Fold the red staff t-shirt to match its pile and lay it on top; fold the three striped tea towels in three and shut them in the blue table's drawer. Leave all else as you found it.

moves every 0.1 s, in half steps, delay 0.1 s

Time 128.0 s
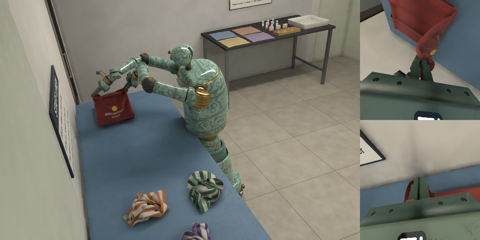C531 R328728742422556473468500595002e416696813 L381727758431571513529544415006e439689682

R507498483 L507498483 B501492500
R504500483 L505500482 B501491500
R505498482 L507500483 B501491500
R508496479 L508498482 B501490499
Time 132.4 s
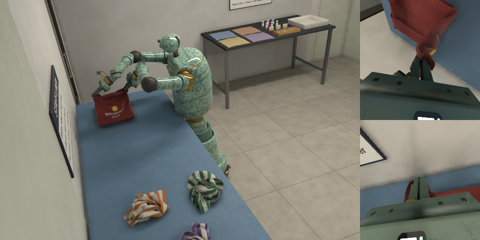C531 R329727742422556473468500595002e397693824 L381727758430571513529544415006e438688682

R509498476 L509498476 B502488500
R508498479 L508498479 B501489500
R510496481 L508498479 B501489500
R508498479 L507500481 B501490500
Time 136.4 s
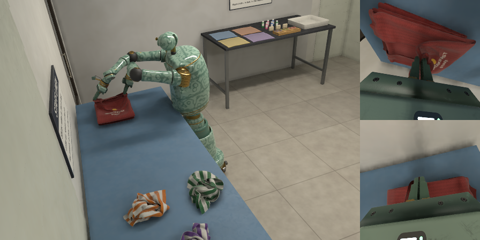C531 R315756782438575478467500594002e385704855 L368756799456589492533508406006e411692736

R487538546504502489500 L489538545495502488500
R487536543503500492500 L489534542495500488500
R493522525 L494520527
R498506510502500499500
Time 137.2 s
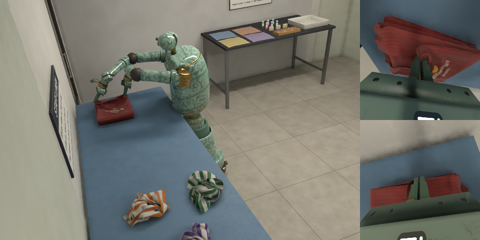C531 R311765793444581481467500595002e385708860 L365765810464593488533500406006e409699751

hold
R500496500
hold
hold
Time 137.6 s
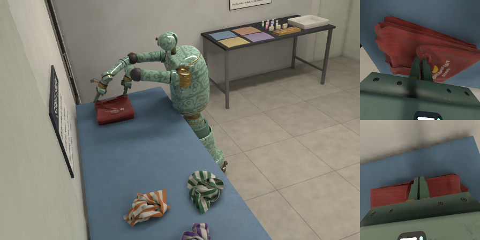C531 R311765793444581481468500595002e385708860 L365765810464593488533500406006e409699751

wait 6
R499504508497500497500 L501504510502500496500
R499510517496500495500 L500510518501502492500
R496512522495500494500 L500514524502502490500
R497512521495500494500 L500514524503500492500
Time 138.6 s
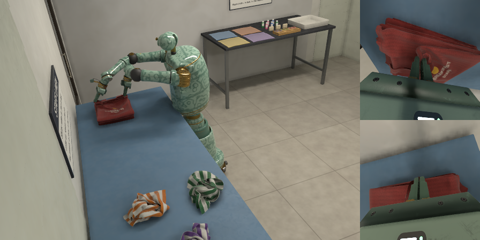C531 R311766795446582480467502595002e384709862 L365766812467594489532500405006e409700753

R497512521496500493500 L499512523503500492500
R499512520496500493500 L499512523502500490500
R496514522493500492500 L498516525504500489500
R494516524492500491500 L498518525505500488500
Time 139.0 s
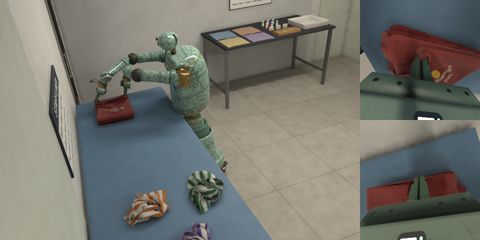C531 R310769799450584477468506594002e384711865 L364769816474596490532499405006e409703758

R496518522494500490500 L497520524505500488500
R496516522495500491500 L497518521505500488500
R498510515 L499510514
R500502506499500498500
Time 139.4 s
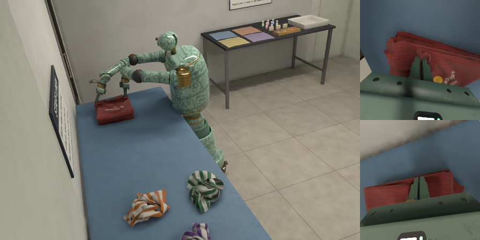C531 R309773804456586473468514594002e384714869 L363774822483598494532499405006e410708765

R502498499 L503500500502500499500
hold
hold
hold
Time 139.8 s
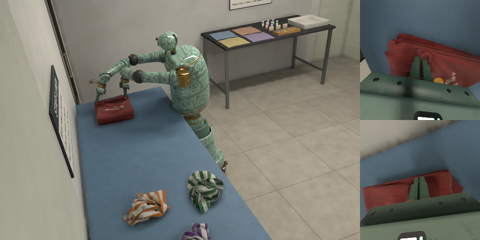C531 R309773805457586473468514594002e384714869 L363774822484599494532500405006e410709765

hold
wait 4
R501498502500500500511 L500498503501500502510
R500496503500498500524 L500496503501500502521
R498496504 L500494503503500500500
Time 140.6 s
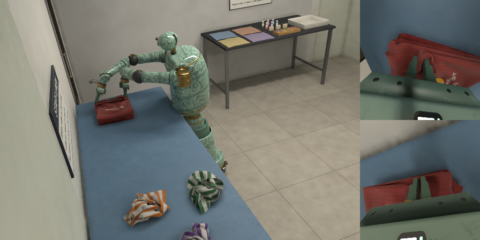C531 R309773805457586472468514594026e384714869 L363774822483598495532500405027e410709765

R498496504500500500514 L500494503504500502513
R500496506 L500496503
R501490504 L500490503503498500500
R506464500503500503500 L504462499502498499500
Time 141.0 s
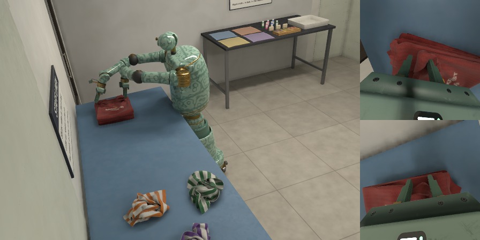C531 R308772806457586472468514594040e384714869 L363773823483598497532503405040e410708764

R509434495507500505500 L508432491499500496500e501464492
R512416492508500503500 L509416486498500494500
R515422492510500502493 L511414485498500494494
R523446496510502496500e503466495 L523420475499500493500
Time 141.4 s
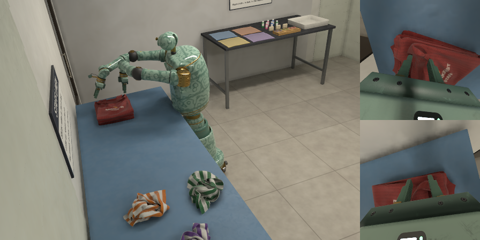C531 R310759805455586476467509594037e384707870 L364759821486599496533501406040e410702762

R536470498509506492493 L536426463501500492493
R543482497509508489500 L544430456502500490500
R543482497509508489494 L547428456502500490493
R544482499509508489500 L547428456502500490500
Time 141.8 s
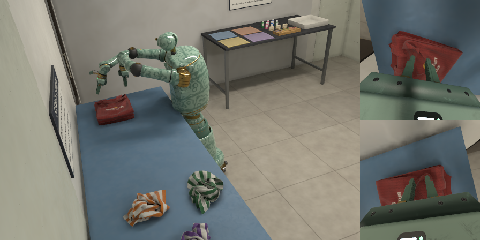C531 R317752804459590484472504596020e385700869 L371743814491600497532500405020e411691753

R541484498511506491500 L543434457502500490500
R527490498508504493500 L527460473
L511484491
L503498500500500497500
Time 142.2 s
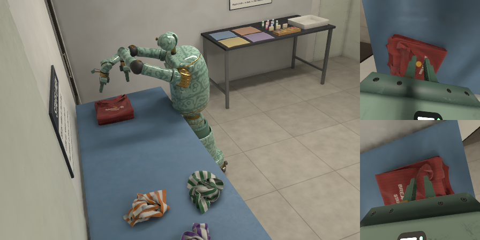C531 R324750804463593491475500597020e386695867 L379732807496600499532500405020e413683744

hold
hold
hold
R502498499
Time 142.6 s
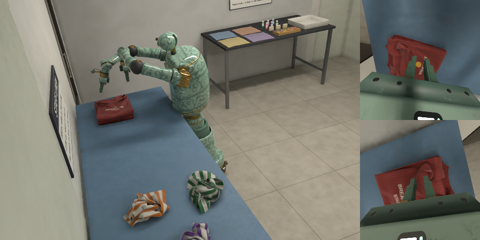C531 R324750804464593491475500597020e386695867 L379732807497600499532500405020e413683744

R503498497
hold
hold
hold
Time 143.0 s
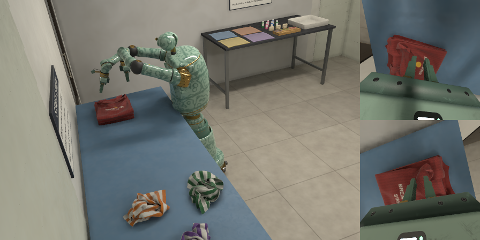C531 R324750803464593491475500597020e386695867 L378732807497600499532500405020e413683744

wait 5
R509504498496516495513 L507496496500500500506
R514508495493530492526 L515492492500500500512
R517510493494536490500 L519488491
R517510493494536490512 L519488491500500500505
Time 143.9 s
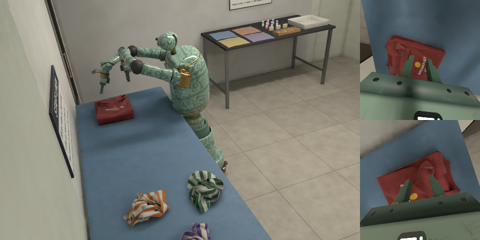C531 R326751803466594493489503599046e386695866 L380731806497600499532500405032e414682742

R519510494494538490500 L519488491
R519508494494538490513 L519490491500498500506
R519508491494536490500 L519488491
R519508491494536490513 L519488491500500500506
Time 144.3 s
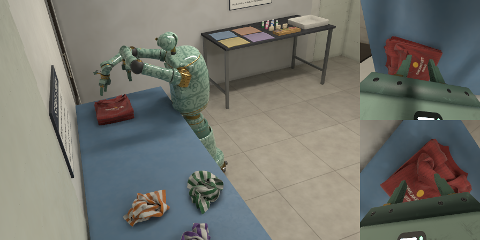C531 R329753801472596497517508598071e386696862 L384729804496600499533500406043e415681739

R519510491494536490500 L519490491
R517510493494536490513 L517490493499500498506
R517508493492536488500 L517488493
R519508491492536488513 L517488493500500500505
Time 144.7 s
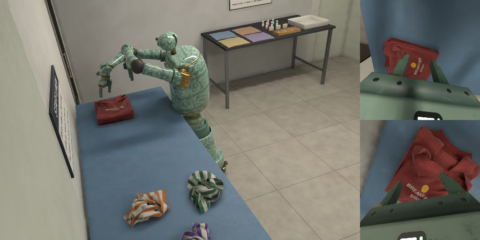C531 R333756799481598499546510588097e386698858 L388727802497600499533500406055e416679736

R519510491494536490500 L519490491e502500485
R519510491495536491500 L518490490e504498486
R518518490495536491500 L510494494e502500490
R518528487495534494500 L504498499
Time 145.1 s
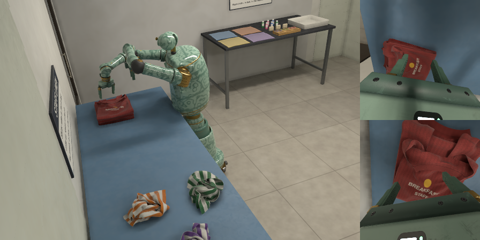C531 R337758798487599499566509574110e386699857 L391725800496600499533500405060e417678734

R515530487496534495500
R516532488496534495500
R518532487496536495500
R518530487496534495500
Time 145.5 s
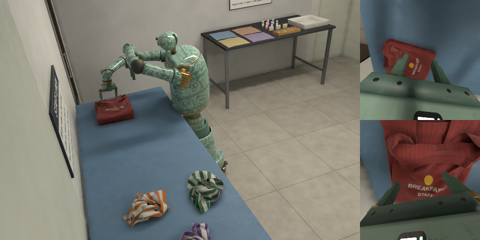C531 R340765795491600499583508555110e386703854 L391725800497600499533500405060e417679734

R518530487496534495500
R515528487496532495500
R511520491497520497500
hold
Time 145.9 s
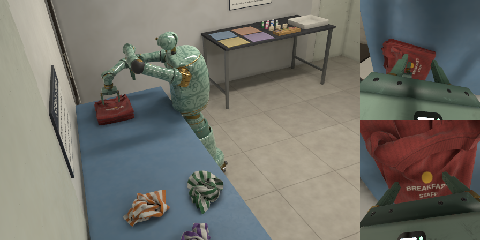C531 R343771792495600499594505533110e386708853 L391725800497600499533500405060e417679734

hold
R501498502500500500500
R501500502
R500508503500500497500
R500518506500500494500
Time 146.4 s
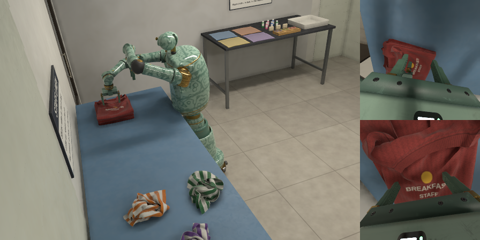C531 R343772792495600499595505532110e386708853 L391725800497600499533500405060e417679734

R500524506502498493500
R498524510502498493500
R493514522
R488504537
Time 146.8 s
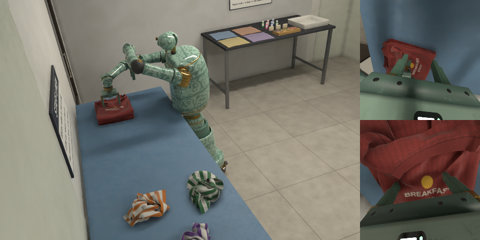C531 R343777794500600500594500533110e386711851 L391725800497600499533500405060e417679734

R486498547
R484498549e493504541
R484498549
R486500547
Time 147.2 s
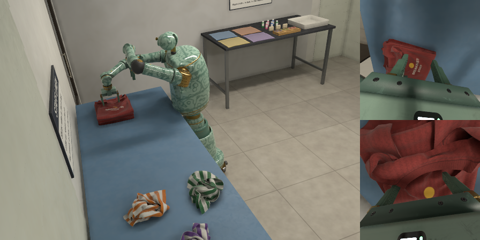C531 R339777804500600499594500533110e385712858 L391725800497600499533500405060e417679734

R486498547
R486498547
R484498546
R484500546
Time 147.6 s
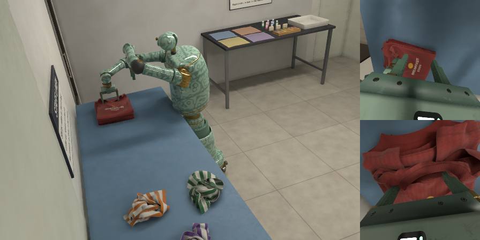C531 R336777813500600499594501533110e384712866 L391725800497600499533500405060e417679734

R486500544
R487500543
R487500543
R487500543
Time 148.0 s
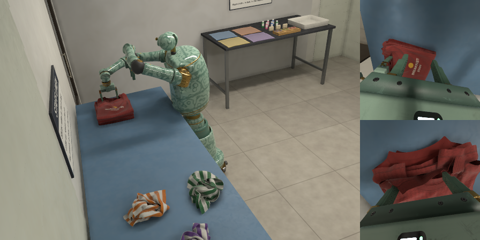C531 R333777823500600499594500533110e384711872 L391725800497600499533500405060e417679734

R486500542
R486498542
R486498542
R487496540
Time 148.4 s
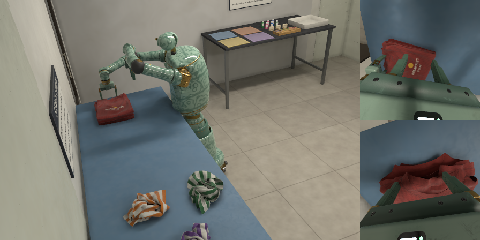C531 R330777832500600499594500533110e385711877 L391725800497600499533500405060e417679734

R491476529
R495452518
R498438513
R500440506
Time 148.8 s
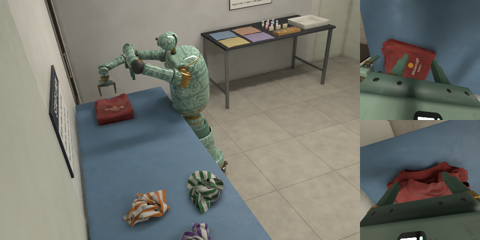C531 R328771837500600499594501533110e385708880 L391725800497600499533500405060e417679734

R513448481
R526456454
R532460440
R532460440
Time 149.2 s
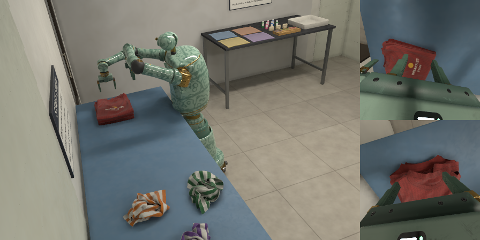C531 R331760832500600499594501533110e386702879 L391725800497600499533500405060e417679734

R532460440
R531462444
R521476463
hold
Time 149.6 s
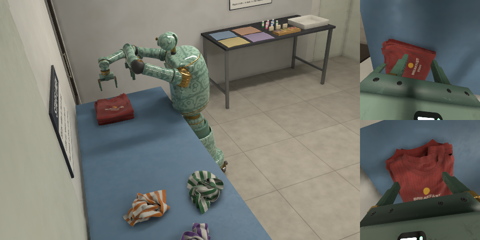C531 R337753820500600500594500533110e386697874 L391725800497600499533500405060e417679734

R500498500
hold
hold
hold
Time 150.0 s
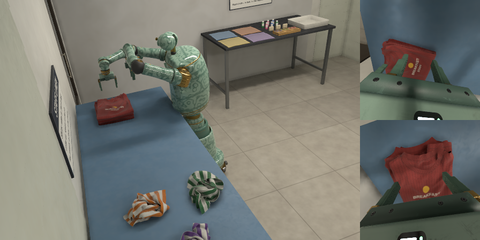C531 R337752819500600500594500533110e386697873 L391725800497600499533500405060e417679734

hold
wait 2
R518488508501486502497 L510496472498500501500
R534476515501472502493 L519494443
R543468518501464502500 L525492428
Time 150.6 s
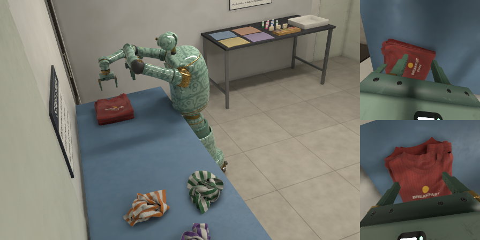C531 R338752820500600500593500536107e386696874 L391725799496600498533500405060e417678732

R543470518503462500497 L525492428498500501500
R541472520503464500500 L523494429498500501500
R541470520503464500497 L523494429
R543470521501464502500 L523492429498500501500
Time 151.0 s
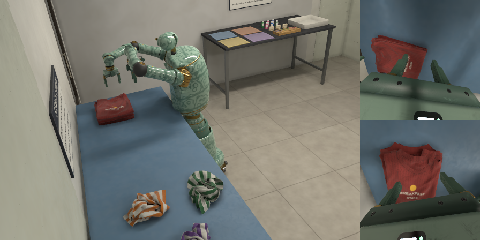C531 R347745824498600501580501560100e389691883 L396724783495600498533500405060e423678717

R541470520503464503496 L524492431
R541470520503464503500 L523494432
R541470520503464500497 L523494429498500501500
R541470520503464500500 L523494429
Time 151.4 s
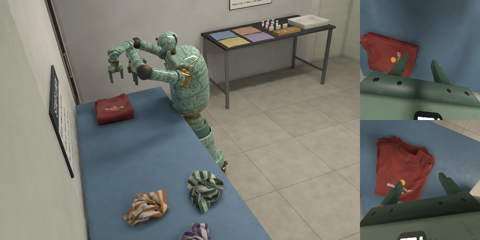C531 R356739828495600501561502579093e392686890 L401723769494600498532500405060e431678704

R543470518503464500497e516490531 L523492429
R543470518503464500500e518488530 L523492432
R540472518501464502496 L523494432498500501500
R540472518501464502500 L523494429
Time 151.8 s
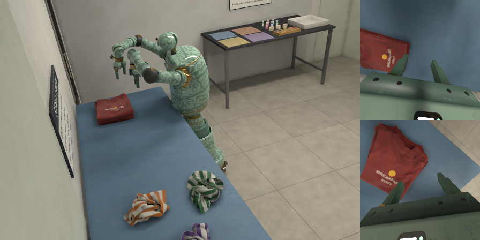C531 R364733832494600501538501592087e396683897 L405721754493600498532500405060e442679692

R541470520503464500497 L523494429
R541470520503464500500 L522492431498498501500
R540472518501466502500 L521494436
R526482512501478502500 L515496460
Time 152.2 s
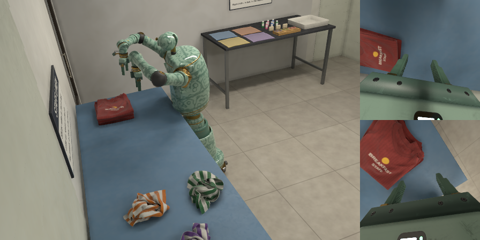C531 R374727837492600500509500600080e402679905 L411720737492600497533500406060e458683681

L505498485
hold
hold
hold
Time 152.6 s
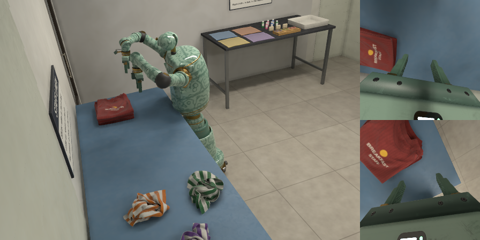C531 R376725837491600500502500600080e403679905 L412720733492600497533500406060e459683680

hold
hold
B499502500
B497505500
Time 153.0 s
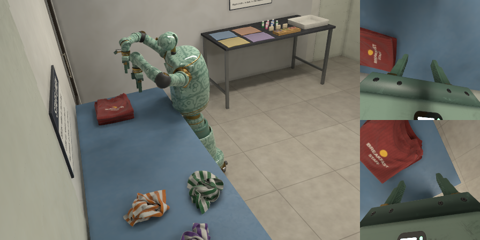C531 R376725837491600500502500600080e403679905 L412720733492600497533500406060e459683680

B495507501
B493509501
B492512501
B490514501
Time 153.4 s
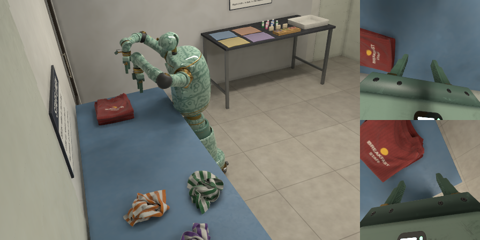C531 R379725834491600500502500600080e406679901 L415720731492600497533500406060e463683677

B489516502
B487518502
B486521502
B484523502
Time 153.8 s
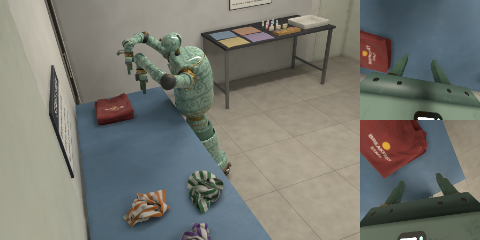C531 R385725828491600500502500600080e412679894 L421720724492600497534500406060e470683670

B483525502
B481527502
B480529503
B478531503
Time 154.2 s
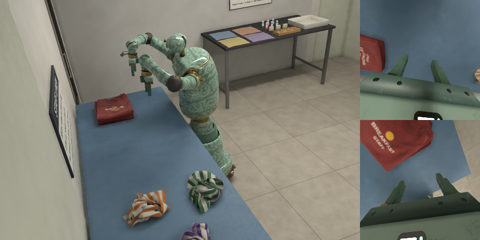C531 R393725819491600500501500600080e419679887 L430720716492600497534500406060e478683663

B477533503
B476535503
B475536504
B474537504
